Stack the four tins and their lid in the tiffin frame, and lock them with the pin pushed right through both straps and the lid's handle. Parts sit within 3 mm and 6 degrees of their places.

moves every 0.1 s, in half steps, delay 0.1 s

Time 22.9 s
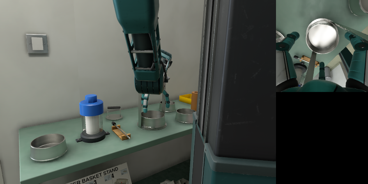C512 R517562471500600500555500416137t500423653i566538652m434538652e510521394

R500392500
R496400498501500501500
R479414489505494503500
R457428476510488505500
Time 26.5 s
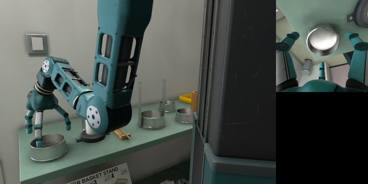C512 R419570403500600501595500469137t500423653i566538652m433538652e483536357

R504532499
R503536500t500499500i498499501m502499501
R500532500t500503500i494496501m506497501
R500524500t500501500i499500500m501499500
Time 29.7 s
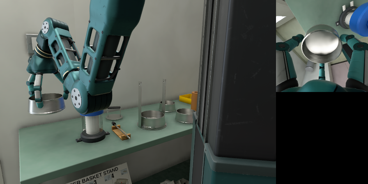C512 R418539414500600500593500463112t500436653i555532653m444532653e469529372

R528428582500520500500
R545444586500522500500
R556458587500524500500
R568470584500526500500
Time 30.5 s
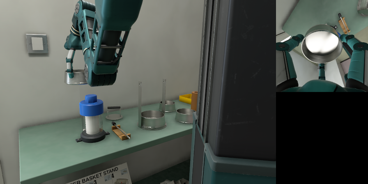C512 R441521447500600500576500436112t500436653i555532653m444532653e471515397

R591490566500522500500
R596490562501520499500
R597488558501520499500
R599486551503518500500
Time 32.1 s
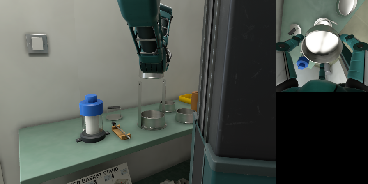C512 R517525472500600501554501416112t500436653i555532653m444532653e513509407

R503612497
R499612499
R499610499
R499602499500500500500
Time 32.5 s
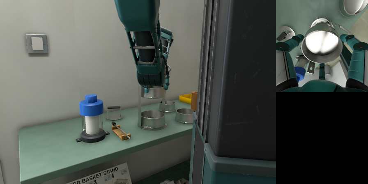C512 R517545472500600501554500416112t500436653i555532653m444532653e512516400

R500588500
R500564500
R500544500
R500522500i487494500m513493500
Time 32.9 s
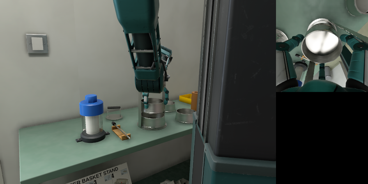C512 R517562472500600500554500416112t500436653i555532653m444532653e510520395

hold
hold
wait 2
R500504497
R500510497i487494500m513494500
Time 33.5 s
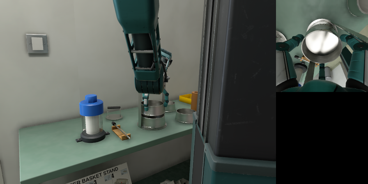C512 R517564472500600501554500416112t500436653i555532653m444532653e510521394

R501514499i487494500m513494500
R500514500i487494500m513494500
R500510500i487494500m513494500
R500508500t500506501i490496501m510495501
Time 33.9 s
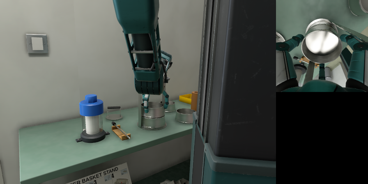C512 R517566472500600501554500416112t500436653i555532653m444532653e510521394

Rt500502500i497498500m503498500
R500502500t500499500i501500500m499500500
Rt500499500i501501500
Rt500498500i501501500m499501500
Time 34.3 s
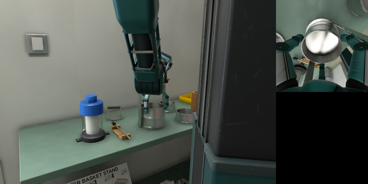C512 R517567472500600501554501416114t500435653i556533652m443533652e510521394

Rt500498500i502501500m498501500
Rt500494500i505503500m495503500
hold
hold
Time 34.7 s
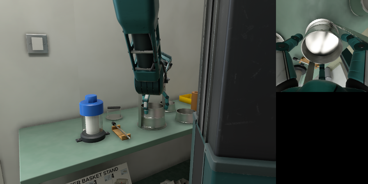C512 R517567472500600501554500416123t500430653i560535653m439535652e510522394

Rm499500500
hold
hold
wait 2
R499480499
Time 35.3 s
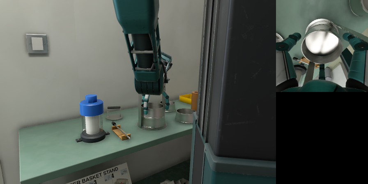C512 R517567472500600501554500416127t500428653i562536653m438536652e510522394

R500456500
R500424500
R500402500
R500394500
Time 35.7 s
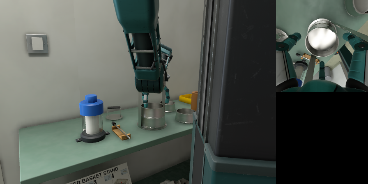C512 R517554472500600501554501416127t500428653i562536653m438536652e510519396

R501398499501500499500
R503418495512500495500
R506436489523500490500
R509456484531500486500
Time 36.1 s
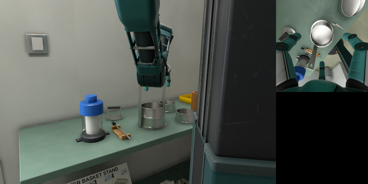C512 R518536471504599510554506416127t500428653i562536653m438536652e511518398

R514472477533500483500
R520494471535500485500
R524514467535500485500
R532532461536500484500
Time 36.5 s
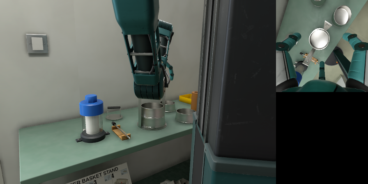C512 R522533466515593534556520419127t500428653i562536653m438536652e509527385

R538544453536500484500
R543546443538502485500
R547542436538502485500
R552534432536504486500
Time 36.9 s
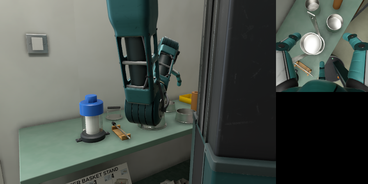C512 R530541458524581554558533425127t500428653i562536653m438536652e505535366

R555528432532504488500
R546520443526504490500
R532514461516502494500
R517508480507500496500
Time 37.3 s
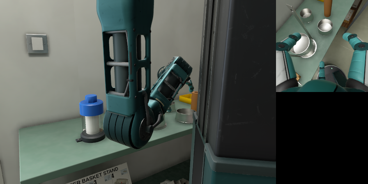C512 R539545445531566569559543432127t500428653i562536653m438536652e496537345

hold
hold
hold
B499500500
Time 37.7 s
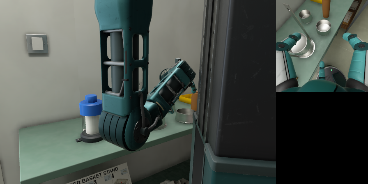C512 R541546444531564570560544433127t500428653i562536653m438536652e494537342

B496500503
B490500510
B482500521
B474499534
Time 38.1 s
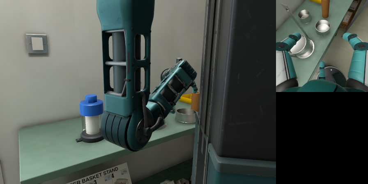C512 R543546443531564570560544433127t500428653i562536653m438536652e498537342

B466498546
B459497555
B452496560
R501500501 B447495565
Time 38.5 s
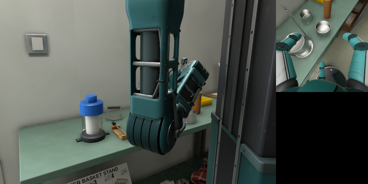C512 R547546444524564573566544439127t500428653i562536653m438536652e509537339

B442495569
R501500501 B436494573
B432493576
B429492578
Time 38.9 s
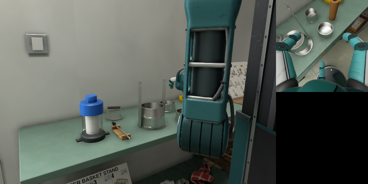C512 R551546445510564576577544453127t500428653i562536653m438536652e533537335

B426492578
B424492577
B423492577
B423493576
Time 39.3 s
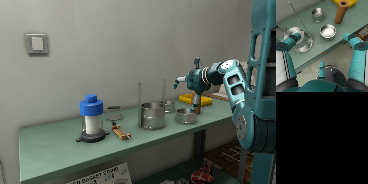C512 R557545449492564576585544472127t500428653i562536653m438536652e564537337

B423493574
B425493574
B427493572
B431494568
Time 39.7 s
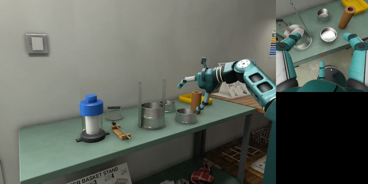C512 R564546454475564573589544492127t500428653i562536653m438536652e595537347

B434495563
B439495560
B444496554
B450496548
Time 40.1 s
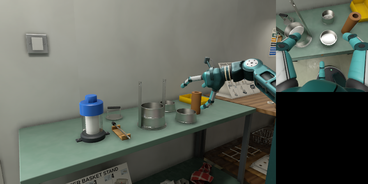C512 R568546460462564566589544509127t500428653i562536653m438536652e620537361

B456497540
B463498533
B470498523
R499500499 B477499517
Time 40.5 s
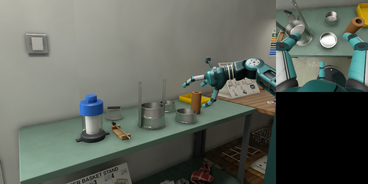C512 R570546464453564561587544520127t500428653i562536653m438536652e635537374

B485499508
B493499502
hold
R497500497
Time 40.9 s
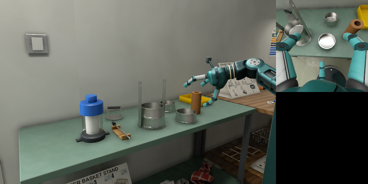C512 R571546467452564560587544523127t500428653i562536653m438536652e640537379

hold
hold
hold
hold
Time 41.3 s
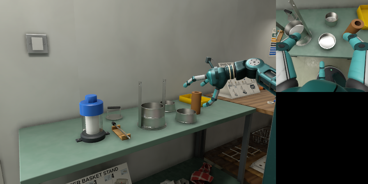C512 R571546466452564560587544523127t500428653i562536653m438536652e640537379

hold
hold
B500500500
hold
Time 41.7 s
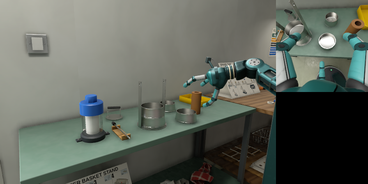C512 R571546466452564560587544523127t500428653i562536653m438536652e640537379

hold
R500484503496500496500
R497468505491500492500
R495458512482500486500
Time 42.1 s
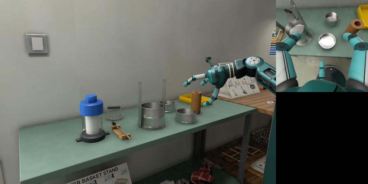C512 R571543467454567558588542522127t500428653i562536653m438536652e639537382

R493460519476500482500
R490468528472500477500
R487486533470500476500
R482508540470500476500
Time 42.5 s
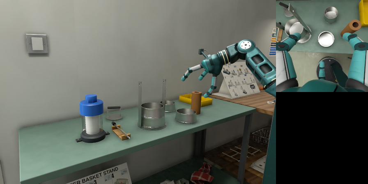C512 R569537471463581546593534515127t500428653i562536653m438536652e632536396

R479528546470500476500
R479548548472500474500
R479564546472500477500
R482576540472502477500
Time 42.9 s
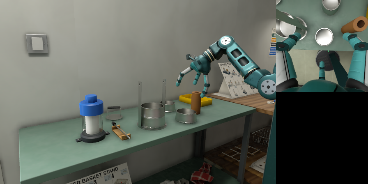C512 R565546481480595525598518509127t500428653i562536653m438536652e621528417

R483582534472502477500
R486584526473504479500
R489582518474504480500
R495568510484502485500
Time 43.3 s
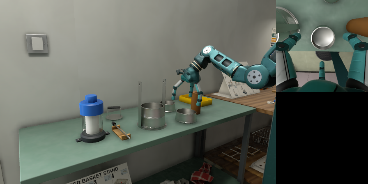C512 R563564486496600505600504504127t500428653i562536653m438536652e614521427

R498548504489500491500
R501526501
hold
hold
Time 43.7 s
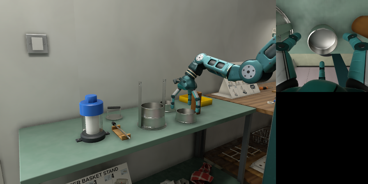C512 R563570486500600500600500504127t500428653i562536653m438536652e612519430

hold
R500510500t500504500i498499500m503498500
R501522501t500506500i496498500m505497500
R501532501i496498500
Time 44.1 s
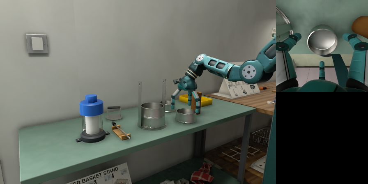C512 R563571486500600500600500504124t500430653i561535652m439535652e613519429

R501534501i496497501m504498501
R500532500t500498500i498499500m501499500
R500524500t500498500i498499500m503499500
R500514500t500503500i493496500m507496500
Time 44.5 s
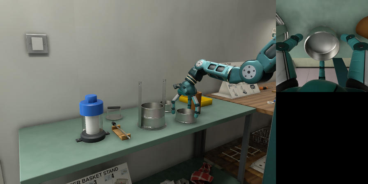C512 R563578487500600500600500504116t500432653i557533653m443533653e613519430

Rt500501500i499500500m501500500
Rt500501500i502501500m497502500
Rt500502500i498499500m499500500
Rt500505500m499500500
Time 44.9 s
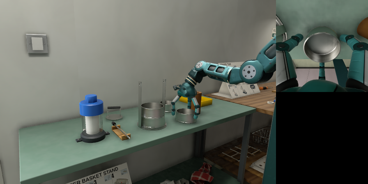C512 R563579487500600500600500504113t500434653i556532653m444532653e613519430

Rt500506500
Rt500505500i496498500
Ri496498500m499500500
Rt500497500i500500499
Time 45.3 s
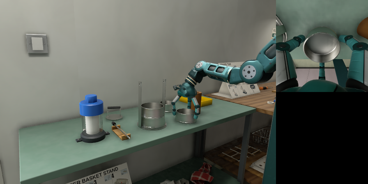C512 R563579487500600500600500504107t500440653i552530653m444532653e613519430

Rt500501500i496498500m505497500
Rt500505500i491495500m510494500
Rt500510500i487492500m514492500
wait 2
R500484500
R497464497
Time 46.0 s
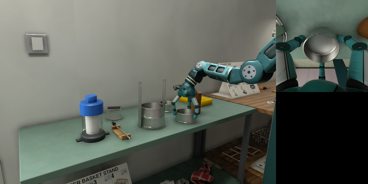C512 R563579487500600500600500504102t500440653i550529653m447531653e613519429

R489436488
R482418473
R472406460
R464404451
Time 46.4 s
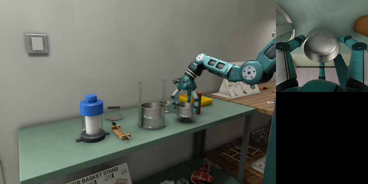C512 R561568484499600500600501504102t500440653i550529653m447531653e612519428

R455404447
R450404448
R445408447499502499500
R438412451
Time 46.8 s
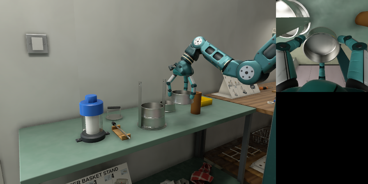C512 R553548474499600500600500504102t500440653i549529653m447531653e606518426

R427418458
R420422464
R414430470
R415440474
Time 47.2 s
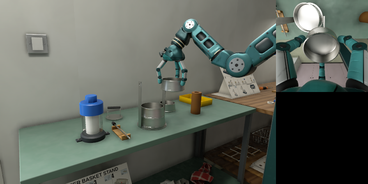C512 R538531465500600500600500503102t500440653i549529653m447531653e594511427

R432458481500500503500
R453474486
R476488494
R493494498
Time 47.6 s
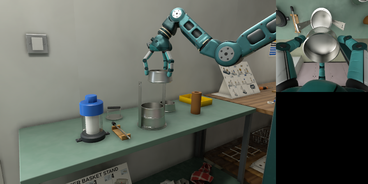C512 R524522461500600500600500503102t500440653i549529653m447531653e584501427

hold
hold
hold
hold
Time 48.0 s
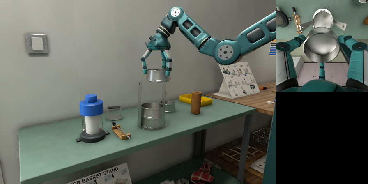C512 R523522461499600500600501503102t500440653i549529653m447531653e584501427

R492496512500504500500
R486490529500508500500
R479486543
R476492548
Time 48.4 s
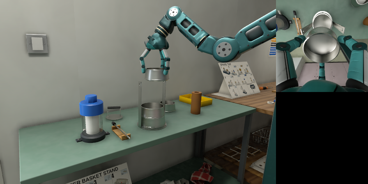C512 R521521465499600500600501500102t500440653i549529653m447531653e583498428

R478504541500492500500
R486520529501486501500
R494546514
R498570504
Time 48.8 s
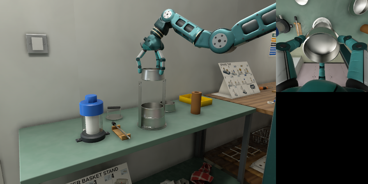C512 R517524472499600500600501506102t500440653i549529653m447531653e581491433

R500590497500502500500
R500596497
R500592500
R500578500
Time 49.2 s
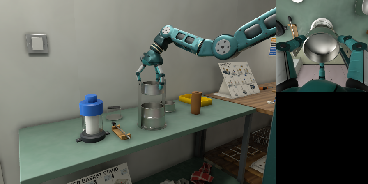C512 R517543472500600499600501505102t500440653i549529653m447531653e584497430

R501556499
R501538499
R500518500
hold
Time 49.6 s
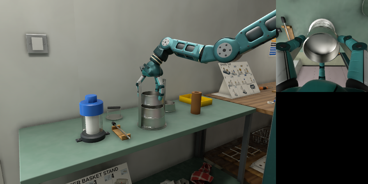C512 R517552472499600500600501505102t500440653i549529653m447531653e584499430

hold
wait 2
R503504500
R503510500
R500514500
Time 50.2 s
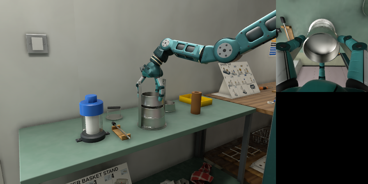C512 R517553472499600500600501505102t500440653i549529653m447531653e585499430

R500512500
R500510500
R500508500t500506500i492495500m509495500
Rt500502500i497498500m503498500
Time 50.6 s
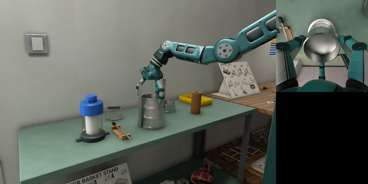C512 R517555472499600500600501505102t500440653i549529653m447531653e585499430

Rt500499500i501500500m499500500
Rt500499500i501501500m499501500
Rt500498500i502501500m498501500
Rt500498500i502501500m498501500
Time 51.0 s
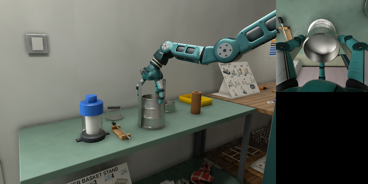C512 R517556472499600500600501505106t500439653i551530652m445531652e585499430

R501500499t500494500i506504500m495503500
Rt500495500m496502500
Rm499501500
hold
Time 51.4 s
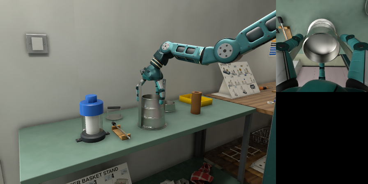C512 R517556472499600500600501505117t500433653i557533653m442534653e585499430

hold
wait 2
R500482500
R500460500501500501500
R500434506505498509500
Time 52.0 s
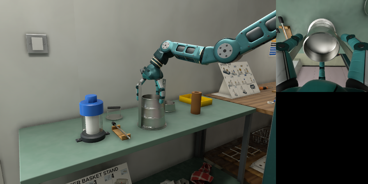C512 R517552472499600500600501505117t500433653i557533653m442533652e585500430

R502422509506494516500
R504416507511492525500
R507422499513490529500
R511438482514488531500
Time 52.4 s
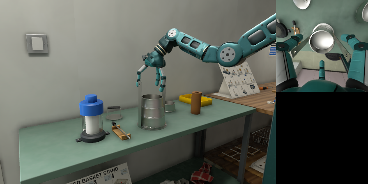C512 R517538474486599506599514510117t500433653i557533653m442533652e588503429

R514456468515488532500
R520480450517486531500
R525496435518484529500
R531514421518482527500
